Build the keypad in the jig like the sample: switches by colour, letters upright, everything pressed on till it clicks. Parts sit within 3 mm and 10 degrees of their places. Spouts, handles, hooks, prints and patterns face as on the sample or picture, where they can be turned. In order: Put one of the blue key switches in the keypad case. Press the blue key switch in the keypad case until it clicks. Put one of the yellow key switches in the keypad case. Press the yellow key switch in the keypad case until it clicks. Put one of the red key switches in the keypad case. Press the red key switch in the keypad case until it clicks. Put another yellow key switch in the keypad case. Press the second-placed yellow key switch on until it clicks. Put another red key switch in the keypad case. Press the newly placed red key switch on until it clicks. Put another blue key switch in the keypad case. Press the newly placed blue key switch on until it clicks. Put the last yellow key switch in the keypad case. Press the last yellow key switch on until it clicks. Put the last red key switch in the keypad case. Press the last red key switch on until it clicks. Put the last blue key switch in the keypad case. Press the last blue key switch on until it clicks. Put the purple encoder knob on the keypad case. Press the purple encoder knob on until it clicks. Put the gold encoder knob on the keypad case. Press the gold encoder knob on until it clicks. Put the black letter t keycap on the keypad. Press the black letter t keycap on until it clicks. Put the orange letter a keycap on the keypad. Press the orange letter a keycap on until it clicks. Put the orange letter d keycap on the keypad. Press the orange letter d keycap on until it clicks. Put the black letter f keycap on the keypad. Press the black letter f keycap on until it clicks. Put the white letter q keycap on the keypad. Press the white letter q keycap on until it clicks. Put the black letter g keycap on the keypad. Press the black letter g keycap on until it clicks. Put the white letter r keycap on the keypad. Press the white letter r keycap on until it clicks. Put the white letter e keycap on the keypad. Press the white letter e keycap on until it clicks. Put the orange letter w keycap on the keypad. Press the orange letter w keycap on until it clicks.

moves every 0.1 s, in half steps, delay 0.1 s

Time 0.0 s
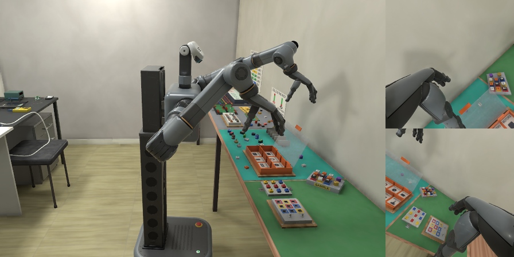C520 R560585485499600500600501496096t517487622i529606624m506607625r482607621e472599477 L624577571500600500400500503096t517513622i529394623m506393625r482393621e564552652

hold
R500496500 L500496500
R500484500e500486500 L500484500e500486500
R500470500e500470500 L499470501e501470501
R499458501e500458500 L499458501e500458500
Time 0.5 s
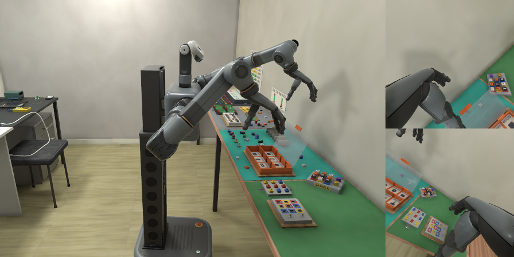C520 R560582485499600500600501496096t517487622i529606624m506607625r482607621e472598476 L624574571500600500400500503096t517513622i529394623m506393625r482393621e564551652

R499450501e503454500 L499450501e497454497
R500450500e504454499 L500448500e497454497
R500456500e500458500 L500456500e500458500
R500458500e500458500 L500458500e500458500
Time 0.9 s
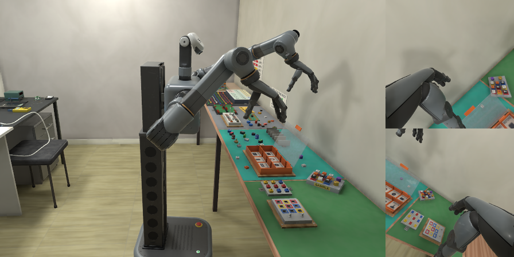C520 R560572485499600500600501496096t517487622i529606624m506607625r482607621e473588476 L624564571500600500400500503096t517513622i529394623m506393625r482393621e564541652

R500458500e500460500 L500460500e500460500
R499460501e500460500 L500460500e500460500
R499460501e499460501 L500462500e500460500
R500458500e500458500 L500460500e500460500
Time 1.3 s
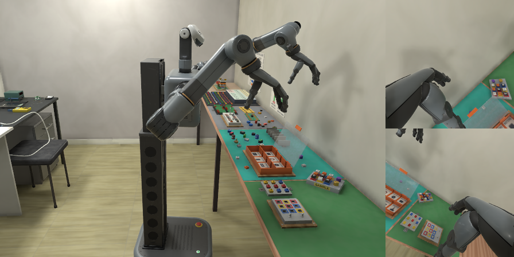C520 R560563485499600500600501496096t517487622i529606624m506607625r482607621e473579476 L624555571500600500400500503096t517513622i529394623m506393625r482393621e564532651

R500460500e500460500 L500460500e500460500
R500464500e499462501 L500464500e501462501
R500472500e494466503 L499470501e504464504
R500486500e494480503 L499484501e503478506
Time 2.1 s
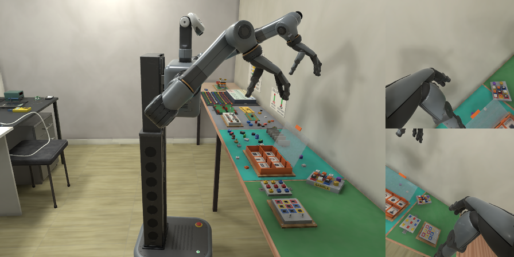C520 R560554485499600500600501496096t517487622i529606623m506607625r482607621e472567477 L624546571500600500400500503096t517513622i529394623m506393625r482393621e564520652

hold
L499500499
L496504493494502503500
L489512483488506505500
L481520471481508512500
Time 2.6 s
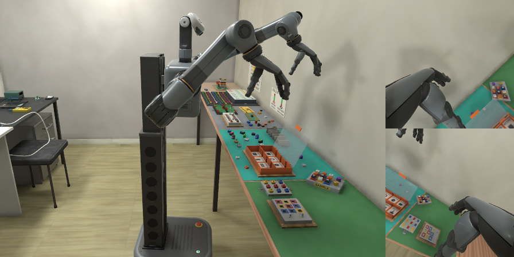C520 R560553485499600500600501496096t517487622i529606624m506607625r482607621e472567477 L623546571500600499400500504096t517513622i529394623m506393625r482393621e564521652

L473526459474510516500e511524512
L463526447465514521500e512530519
L453522443456514526500e516538523
L440514438446512533500e519548529
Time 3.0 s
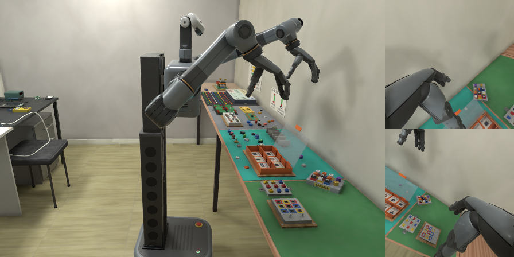C520 R560553485499600500600501496096t517487622i529606624m506607625r482607621e472567477 L615552559485596476402488515096t517513622i529394623m506393625r482393621e568528656

L432500438439510540500e518558532
L429480443431508547500e517564533
L430456453425504555500e512570540
L438430470421500565500e509582543
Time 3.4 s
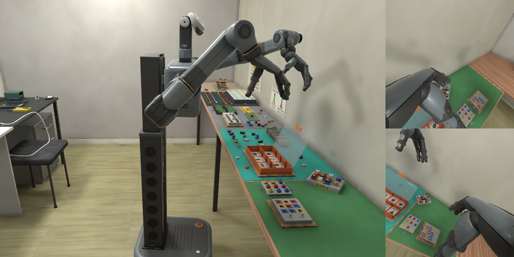C520 R560554485499600500600501496096t517487622i529606623m506607625r482607621e472567477 L601551546459572444409472530096t517513622i529394623m506393625r482393621e570538661

L454408494418496573500e505588544
L481394523416490583500e498592548
L509388554415484591500e488596555
L542394584416482598500e481596553
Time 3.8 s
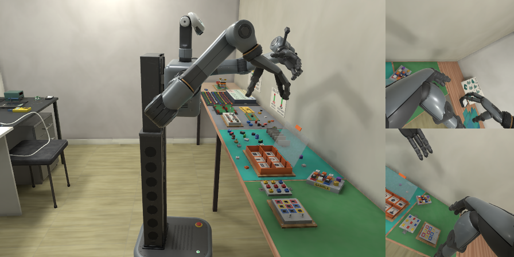C520 R560554485499600500600501496096t517487622i529606624m506607625r482607621e472567477 L591530543442501419429452551096t517513622i529394623m506393625r482393621e571555671

L570412609419482604500e471600551
L592442633423480606500e463604545
L598476646428482604500e454604539
L601512654432484603500
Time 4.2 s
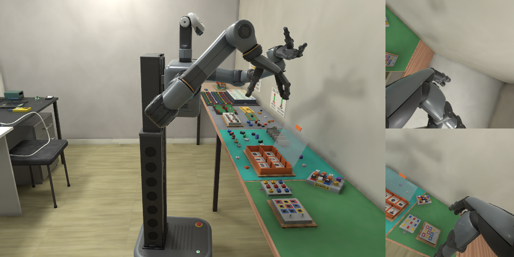C520 R560553485499600500600501496096t517487622i529606624m506607625r482607621e472567477 L606508565484425436460446574096t517513622i529394623m506393625r482393621e566575682

L598550654439484602500
L587586651443484604500e431594528
L574622646449486607500e422590525
L560654643451488613500e417576530
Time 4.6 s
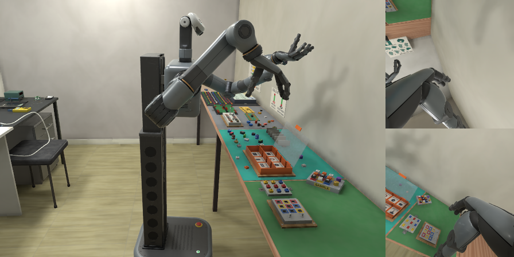C520 R560554485499600500600501496096t517487622i529606623m506607625r482607621e472567477 L629517599555420477487464592096t517513622i529394623m506393625r482393621e553595690

L541670639451488615500e416556533
L515676632451488615500e421540535
L486674618454486613500e425528536
L457662601458486609500e430516537
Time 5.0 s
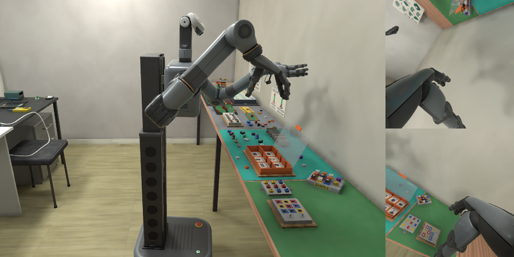C520 R560553485499600500600501496096t517487622i529606623m506607625r482607621e472567477 L640560633600497503497497600096t517513622i529394623m506393625r482393621e531609700

L433646583462486603500e435506535
L412624567468486595500e438502533
L399606555473486589500e441498530
L392586545479488581500e445494526
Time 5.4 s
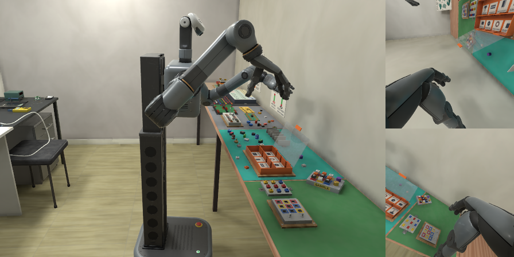C520 R560553485499600500600501496096t517487622i529606623m506607625r482607621e472567477 L626589649580559504484515598096t517513622i529394623m506393625r482393621e520610706

L391568538486490573500
L394552529490492566500
L403538524493492558500
L413528520496494549500
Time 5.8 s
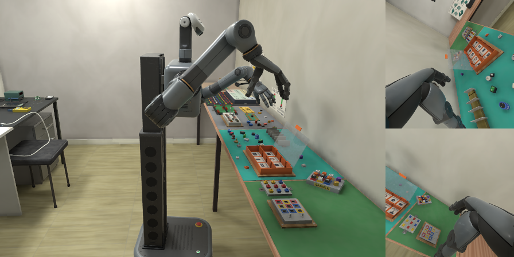C520 R560553486499600500600501496096t517487622i529606624m506607625r482607621e472567477 L598607658533595499468512594096t517513622i529394623m506393625r482393621e506608712

L427520518500496541500
L441514513500496533500
L456510511500498524500
L471504507501498516500
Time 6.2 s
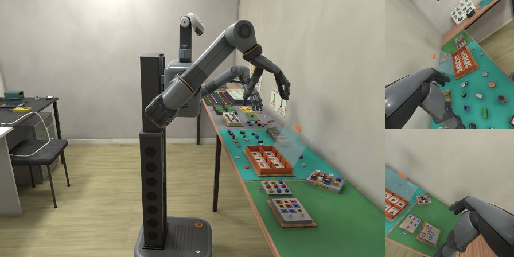C520 R560553485499600500600501496096t517487622i529606623m506607625r482607621e472567477 L582611661506600499462503593096t517513622i529394623m506393625r482393621e501607714

L486502502
L496500501500500503500
hold
hold
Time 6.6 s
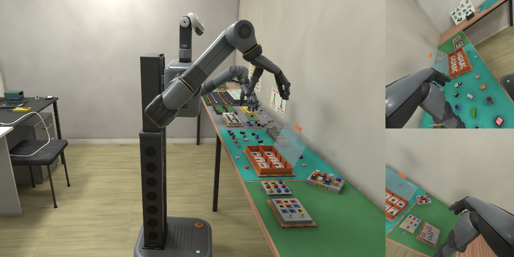C520 R560553485499600500600501496096t517487622i529606623m506607625r482607621e472567477 L579612662500600499462501592096t517513622i529394623m506393625r482393621e500606714

hold
hold
Lm500512501r501506501
Lm500543489r503532498
Li500501500m500559465r505561475
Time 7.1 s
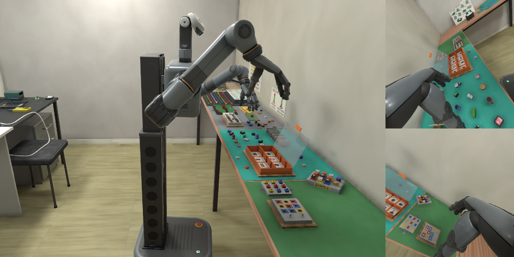C520 R560553485499600500600501496096t517487622i529606623m506607625r482607621e472567477 L579612662500600499462501592096t517513622i529394623m506400625r482397622e500606714

Lm500545456r504556454
Lm500521465r502532450
hold
Lm500502493
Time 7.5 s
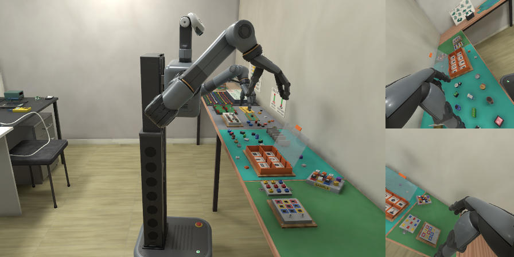C520 R560553485499600500600501496096t517487622i529606623m506607625r482607621e472567477 L579612662500600499462501592071t517513622i529395624m506455581r487460574e500606714

Lm500500496r500500496
L502500496t500495501i499510501m500500497
L505502487500496500500t500490502i499515502
L510506472500490500500t500490501i499515501
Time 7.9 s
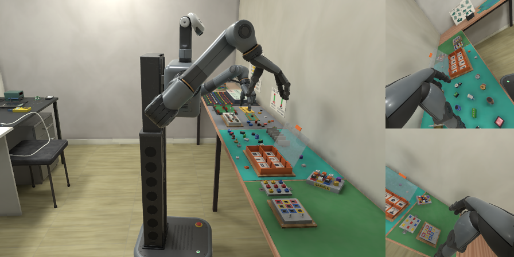C520 R560553485499600500600501496096t517487622i529606623m506607625r482607621e472567477 L580612661500600499461501592065t517510623i528401625m506456575r487460567e500606714

L515514451500484500500t500488500i499513500
L521520432500480500500t500488500i499511500
L526526419500476500500t500487500i499512500
L526532413500472500500t500486500i499512500e539518478
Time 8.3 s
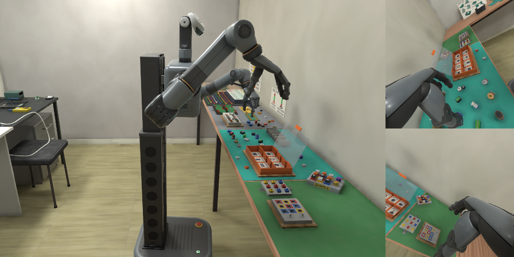C520 R560553485499600500600501496096t517487622i529606623m506607625r482607621e472567477 L584616647499600500448500585039t517493623i527420625m506456575r487460567e506607713

L527536411499472499500t500488500i499512500e541526468
L526538413499474499500t500490500i499512500e540528461
L525542418499474499500t500492500i500506500e537528455
L522540426500476497500t500492500i500505500e532528455
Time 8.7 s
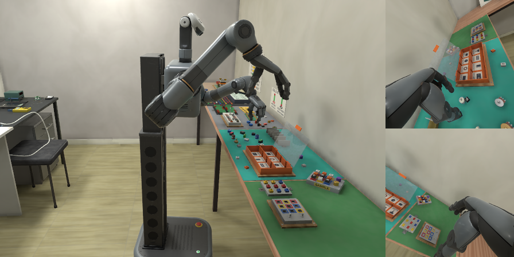C520 R560553485499600500600501496096t517487622i529606623m506607625r482607621e472567477 L589623631499600500433500574020t517481624i525433625m506456575r487460567e514611707

L518534437500480497500i500502500
L515528454499486499500t500496499i499508498m500500499r500500499
L510518472499492499500t499500500i500501500m500500499r500500501
L503510486500496500500t500499500m500499500r500500501
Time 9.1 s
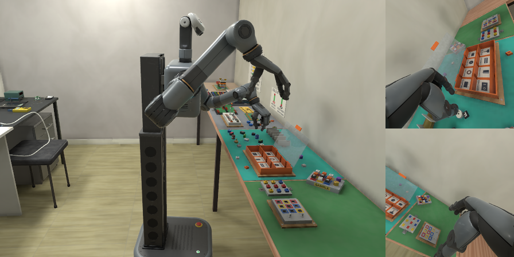C520 R560553485499600500600501496096t517487622i529606623m506607625r482607621e472567477 L593630618500600500424500565010t517474623i525439624m506456575r487460566e520617698

L500504494500498500500t500492499i499506498m500500499r500500499
Lt500499500i500499500m500500501r500500499
Lt500498500
Lm500500501r500500501
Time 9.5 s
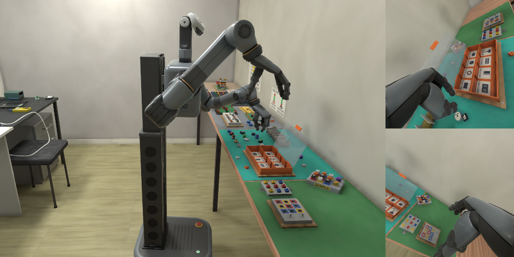C520 R560553485499600500600501496096t517487622i529606623m506607625r482607621e472567477 L593631617500600500423500564007t517471623i525440624m506456575r487460566e520617697

B501500498
Li500499500 B503500490
B505500477
R500500497 B508500463
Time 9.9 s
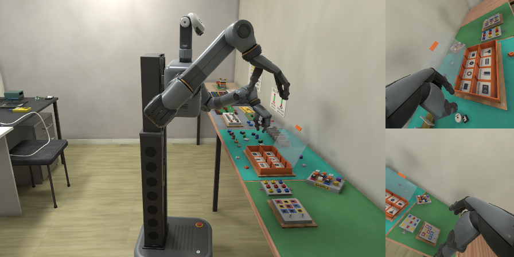C520 R559553484499600500600501495096t517487622i529606623m506607625r482607621e471567477 L594631615500600500424501565009t517471623i525436625m506456575r487460567e522617696

L500500497 B512499452
R497502497 B515499443
B516499436
R500500500 L501500499 B517499431
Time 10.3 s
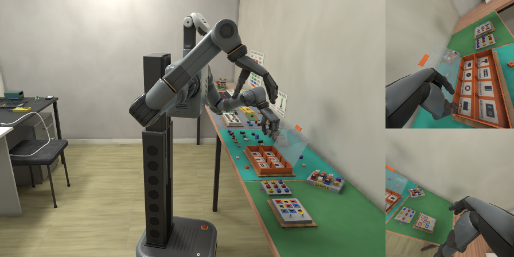C520 R545553472499600500598501479096t517487622i529606623m506607625r482607621e459567478 L600631596500600500435500576009t517471623i525436625m506456575r487460567e539617689

B518499426
B519499423
R499500499 L499500499 B519498423
B519499426
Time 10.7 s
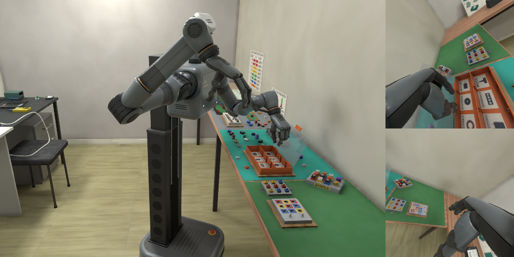C520 R521553459500600501591501458096t517487622i529606623m506607625r482607621e439567484 L603631567500600500454500589009t517471623i525436625m506456575r487460567e564617671

B518499431
R500500500 B516499438
B514499444
B511499454
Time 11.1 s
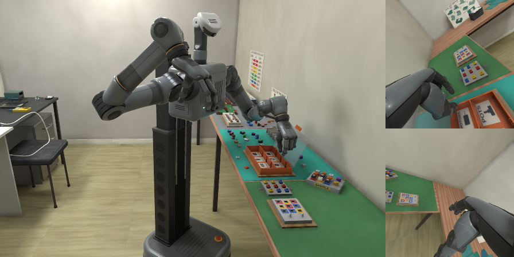C520 R498553451500600501580501440096t517487622i529606623m506607625r482607621e423568493 L601631541500600500473500596009t517471623i525436625m506456575r487460567e584617650

B509499466
R501498501 B506499479
L503500503 B503500491
R504498502 L504500504
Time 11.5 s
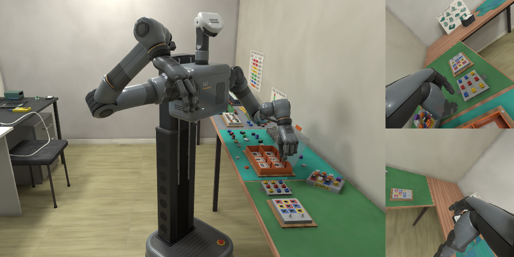C520 R488553449500600501574501433096t517487622i529606623m506607625r482607621e415567499 L598631529500600500482500598009t517471623i525436625m506456575r487460567e593617637

hold
hold
hold
R500502500
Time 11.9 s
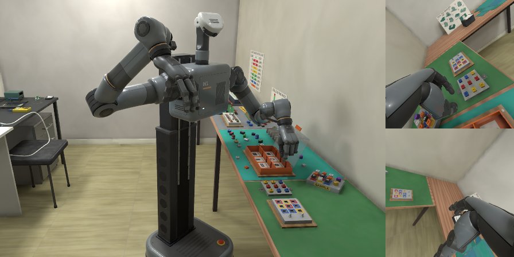C520 R488553449500600501574501433096t517487622i529606623m506607625r482607621e415567499 L598631529500600500482500598009t517471623i525436625m506456575r487460567e593617637

hold
hold
L499508496500496500500
L499518487500492500500
